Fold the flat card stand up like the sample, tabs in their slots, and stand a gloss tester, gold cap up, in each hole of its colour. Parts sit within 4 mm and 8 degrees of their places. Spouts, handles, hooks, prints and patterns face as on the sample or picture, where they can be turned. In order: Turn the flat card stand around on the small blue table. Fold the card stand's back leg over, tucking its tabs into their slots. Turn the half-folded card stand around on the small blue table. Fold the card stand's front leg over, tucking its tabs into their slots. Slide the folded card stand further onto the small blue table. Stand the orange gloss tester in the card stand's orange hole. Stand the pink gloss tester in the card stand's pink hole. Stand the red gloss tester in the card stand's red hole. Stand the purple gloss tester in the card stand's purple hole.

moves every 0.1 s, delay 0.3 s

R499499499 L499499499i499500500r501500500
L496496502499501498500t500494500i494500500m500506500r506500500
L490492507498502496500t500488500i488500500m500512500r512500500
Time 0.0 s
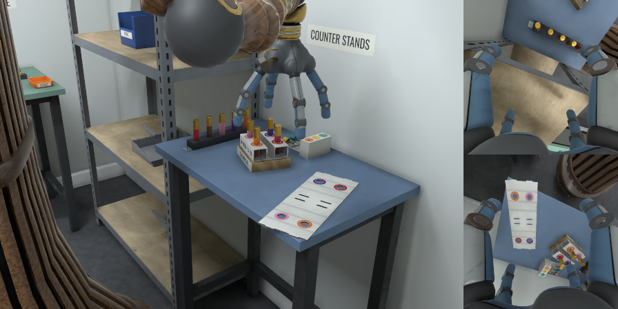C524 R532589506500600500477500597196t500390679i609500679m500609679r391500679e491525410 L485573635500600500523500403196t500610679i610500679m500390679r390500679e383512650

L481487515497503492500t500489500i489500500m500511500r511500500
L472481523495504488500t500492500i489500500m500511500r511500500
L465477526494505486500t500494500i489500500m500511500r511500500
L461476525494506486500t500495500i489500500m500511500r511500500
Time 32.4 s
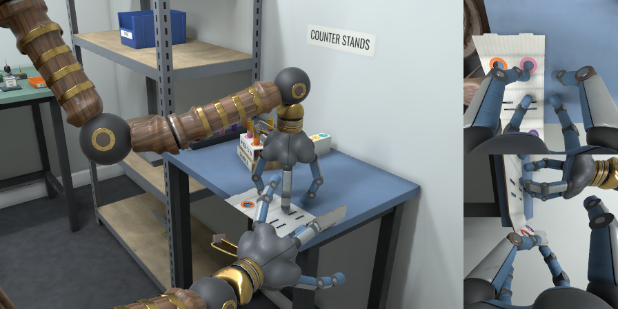C524 R539629447566500575551426456003t500489677i616500677m496512678r385500677e421587332 L536639499501600504515496599063t500542679i542498679m500460678r458500679e436590474

R496505505487500485500t498513492i502500499m510476484r498500499
R496507505490499489500t498518488m509468476 Li505502502m496480506
R497507505493499492500t498518488i500500499r499500500
R497507504494500493500t498517489i499500500m507468476 Lm496479506
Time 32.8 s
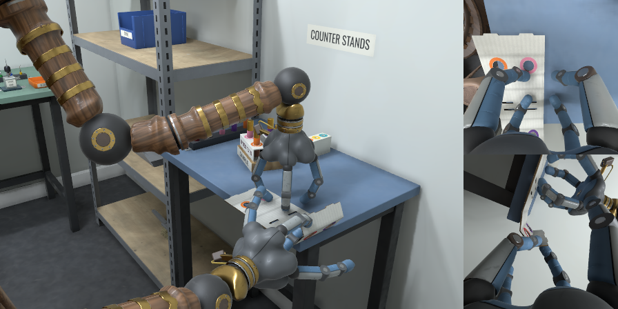C524 R537630450566500575525406477002t500491677i616500677m497512678r385500677e416591335 L536639499501600504515496599063t500542679i542499679m500460678r458500679e436590474

R497506503494500493500t498516489r501500501 Li505503502
R497506503495500494500t498515490
R497505502496500497500t498515490m505468475 Lm495478506
R498503502498499499500t498515490 Li505503501
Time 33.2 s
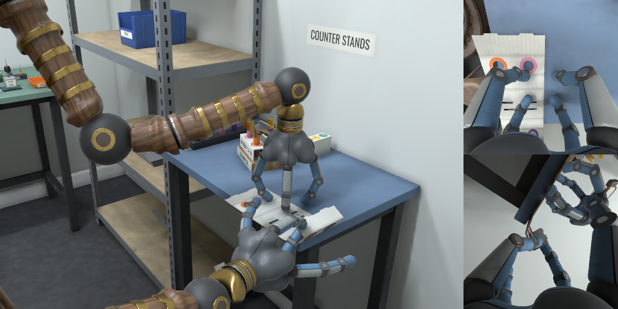C524 R537632451566500575513401489000t500493675i616500677m500510677r383500677e415593338 L536639499501600504515496599064t500542679i542499679m500460678r458500679e436590474

Rt498514490 Li505503501m496477506
Rt498514490
Rt498514490
R498500501498500498500t498514491
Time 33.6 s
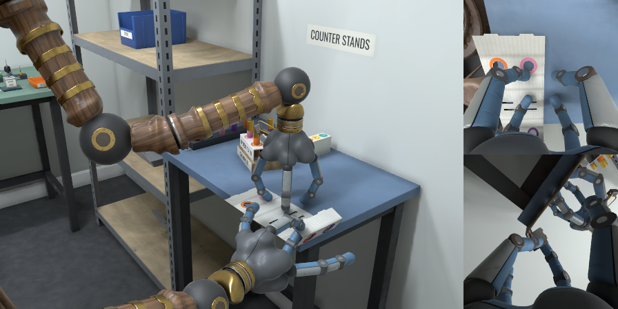C524 R536634452566500575508401493000t500494675i616500677m501510677r384500677e414594340 L536639499501600504515496599064t500542679i543500679m500459678r458500679e436590474

R497498503494500493500t498514490m505467474 Li503502502m495476507
R495496506489500487500t498514491
R493495509485500483500t498514491 Li502502502
R492494510482500480500t498514491 Li502502501m495475506
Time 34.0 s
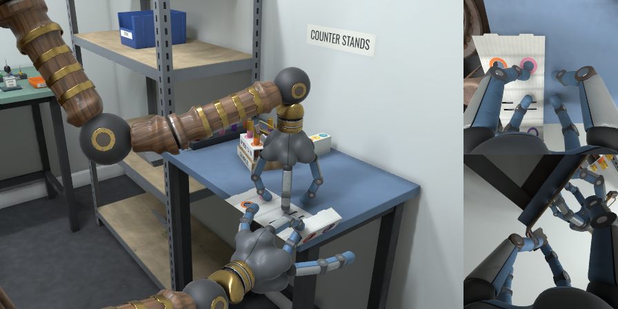C524 R536634452566500575505400496000t500493675i616500677m500510677r384500677e413594340 L536639499501600504515496599064t500542679i544500679m500459678r458500679e436590474

R492495511481500479500t498514490m504468474
R491496511482499479500t498514490 Li502502501
R492497510482499479500t498514490
R492500510482500479500t498514491 Lm495474506
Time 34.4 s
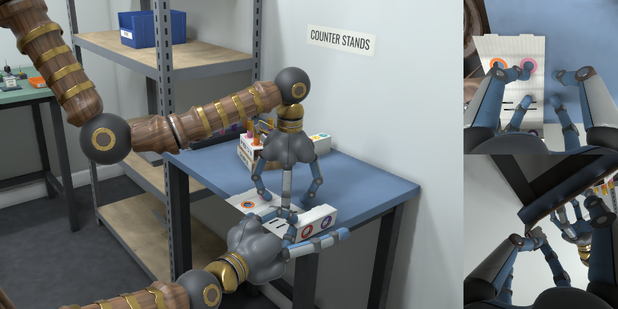C524 R533631456567501574479404520000t500493676i616500677m501510677r384500677e409597343 L536639499501600504515496599064t500542679i543500679m500459679r458500679e436590474

R492501510482500478500t498514491 Li501502501
R492502510481499479500t498514491m505467474
R493503509481499479500t498514491
R494504508482500479500t498514491 Li501502500m496474506
